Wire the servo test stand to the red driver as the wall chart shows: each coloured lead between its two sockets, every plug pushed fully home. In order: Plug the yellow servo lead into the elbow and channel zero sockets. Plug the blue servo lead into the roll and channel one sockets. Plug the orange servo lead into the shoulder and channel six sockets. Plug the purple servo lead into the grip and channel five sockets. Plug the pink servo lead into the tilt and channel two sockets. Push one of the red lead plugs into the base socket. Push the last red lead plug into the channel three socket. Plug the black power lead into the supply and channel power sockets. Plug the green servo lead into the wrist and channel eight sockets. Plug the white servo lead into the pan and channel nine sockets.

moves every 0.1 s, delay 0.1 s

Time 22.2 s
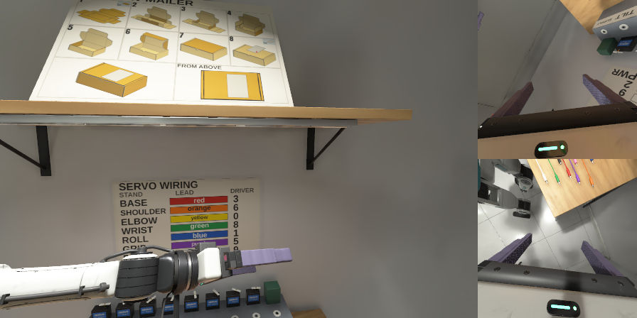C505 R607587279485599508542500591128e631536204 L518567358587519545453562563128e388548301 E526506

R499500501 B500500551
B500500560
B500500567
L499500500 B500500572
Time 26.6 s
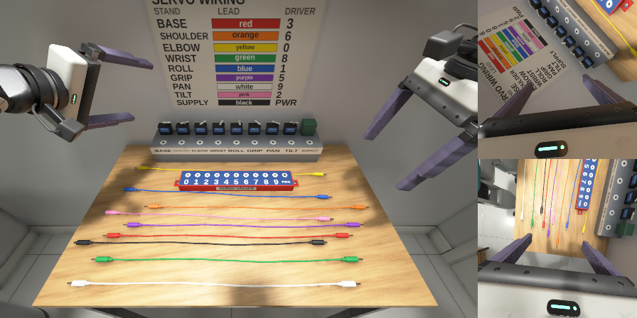C545 R574572324483599500499500600128e629522265 L437558361526552581456581462128e369529252 E500546

L473533476465478490500
L479533467464480492500
L485528459463482494500
L491520454465485495500
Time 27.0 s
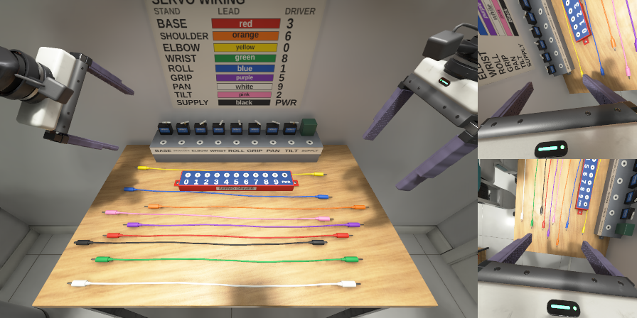C545 R574572324483599500499500600128e629522265 L428572347515586550485551416128e371526256 E500546

L496511453468489496500
L499503455472492497500
L501497461477495498500e506490508
L501495469482497499500
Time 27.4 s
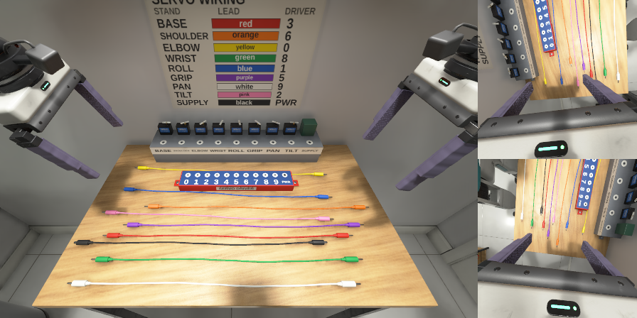C545 R574572324483599500499500600128e629522265 L427574328516598513500513401128e373523260 E500546

L501495479487498499500
L501497489492499499500
L500499496497500500500
hold
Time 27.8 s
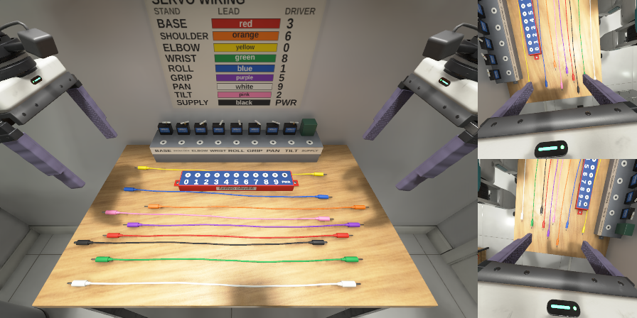C545 R574572324483599500499500600128e629522265 L428572322518598500502500400128e374521261 E500546

hold
R500500500500500500477 L500501501500500500471
R499502502500500498500 L500503503500500502500
R499505505500500495460 L499506506501501505460
R498510510500500491460 L498510511501502509460
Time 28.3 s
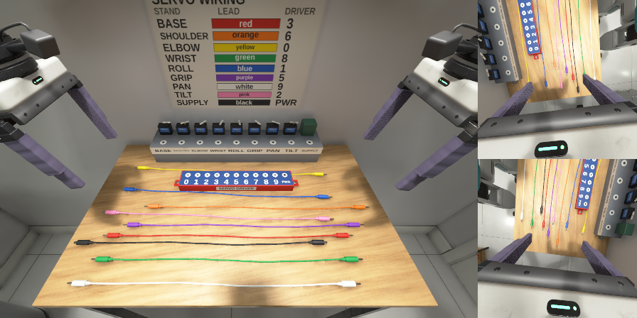C545 R574573324485599500498500600116e628521266 L428573323515599500501500400118e375521263 E500546

R496514515500500488460 L497513516501502512460
R495517520500500484463 L496517522501502516460
R495519523500500482500 L495520526501502518464
R494521525500500481500 L495521528502502519500
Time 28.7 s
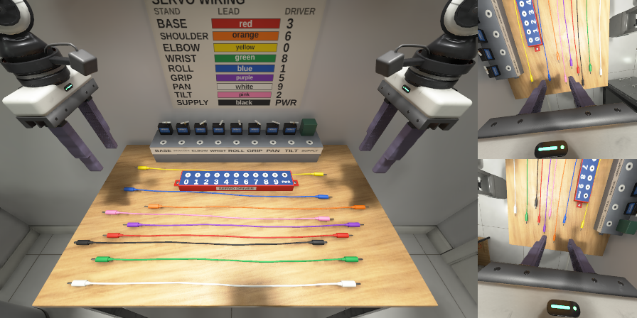C545 R572579331505600500498500600050e618519279 L426579331495600501498501400038e383519274 E500546

R494522526501500481500 L494521529502502519500e530496529
R493522526501500481500 L494522529502503519500
R494524525501500481500e456503531 L494524530502503519500
R494526525501499481500e452506529 L494527529502503519500
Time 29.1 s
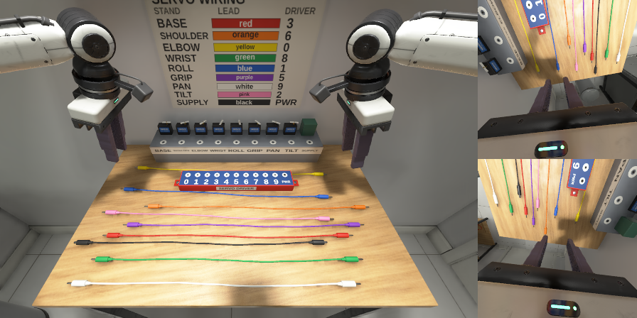C545 R569589342533594500499500600050e600519294 L424589343467594503494501400032e398519287 E500546

R494528524501499482500 L495529527502503519500
R495532522501500482500 L496532524503503518500
R496534519501500483500 L496534521503502517500
R496534515500499485500 L497533517502502515500
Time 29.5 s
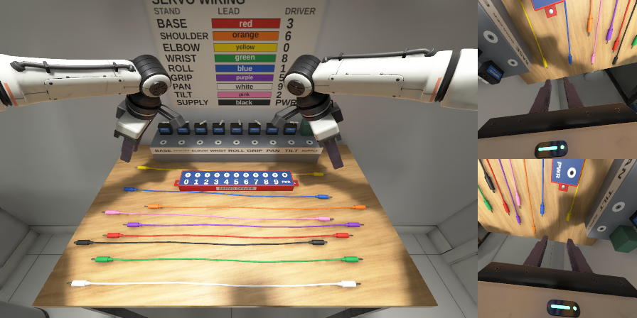C545 R567602352558581500499500600050e578528303 L421602354443582506490501400032e414527298 E500546

R497530512500499488500 L498530513501502512500
R498523508501499493500 L498524509501502508500
R499516504501500496500 L499516505501501504500
R500508502 L500507502501501502500
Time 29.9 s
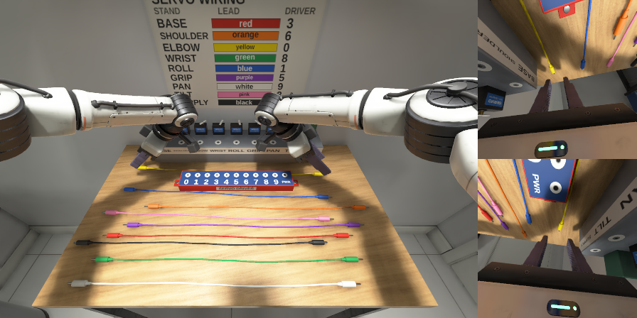C545 R565614357570571501498500600050e565538305 L420614359430571508488500401032e424536301 E500546

R500503500
L500500500
hold
R500500500500500500478 L499501500500499500491
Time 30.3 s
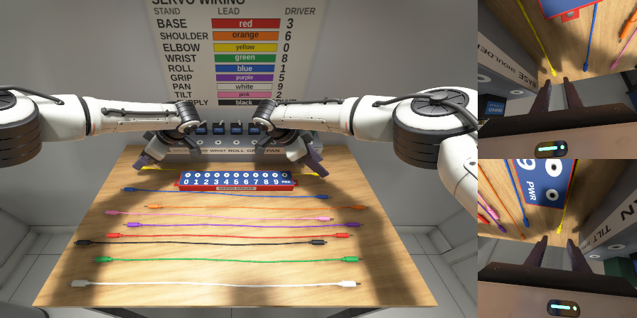C545 R565615357571571501498500600050e565538305 L420615360430570509488500401032e424536301 E500546

R500503500500501500500 L499503501
R499506500500502500471 L499506502500498500488
R498510501500504500500 L499510503500497500500
R498512501500504500500 L498512504500496500500
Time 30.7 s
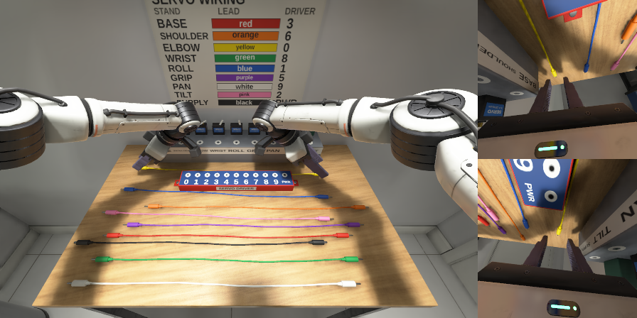C545 R565617357571571499501500600044e562541305 L420617360429570507490500400024e426539302 E500546

R499512500500503500500 L499512503e509508501
R500510500 L500510501e505503500
R500509500 L500508500
R500507500 L499507500
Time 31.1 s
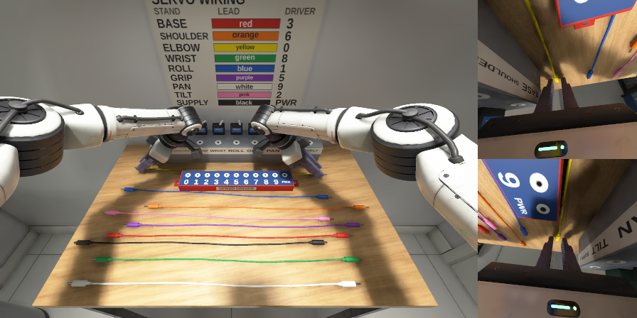C545 R565622357571571496505500600021e559545305 L419622361429570505493500400020e429542302 E500546

R500505500 L500506501
R500503501
R500503501 L500503500500500499500
hold
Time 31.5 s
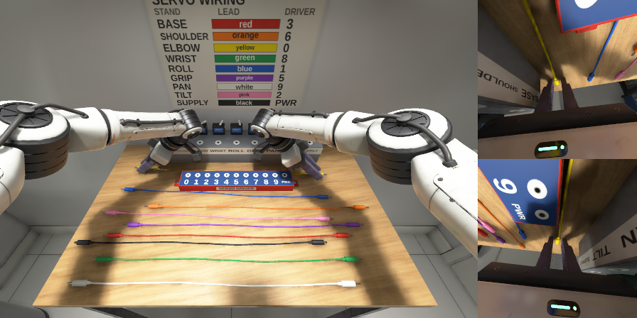C545 R565623357571570497505500600021e559546305 L419623362429570505493500400020e429543302 E500546

hold
hold
R500503500500500500479 L500503500500500500480
hold
R500503501500500501500
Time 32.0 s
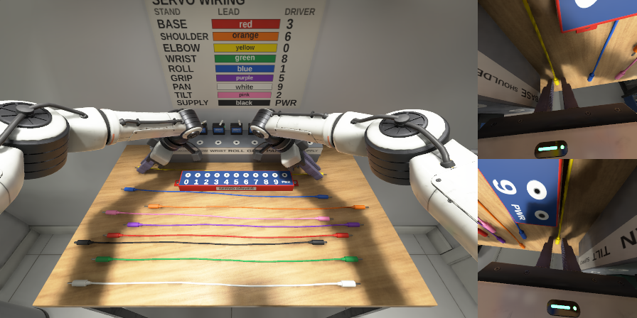C545 R565623357571570497505500600021e558546305 L419623361429570505493500400020e429543302 E500546

hold
R501503501
hold
hold
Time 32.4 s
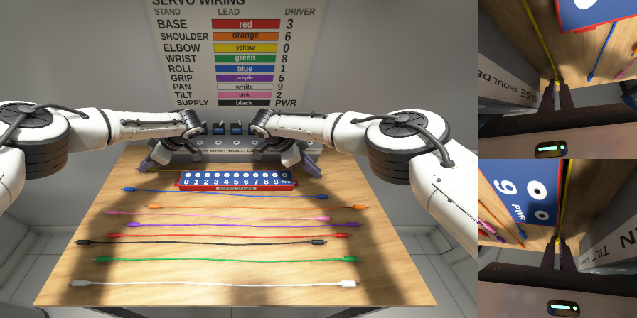C545 R565623357571571497505500600011e559546305 L419623361429570505494500400011e430543302 E500546

hold
R500499501 L501499501
R499494500 L502494501
R497485500501500501500e504484502 L502486500501500498500
R494479500503500501500e505480502 L501479499502499497500
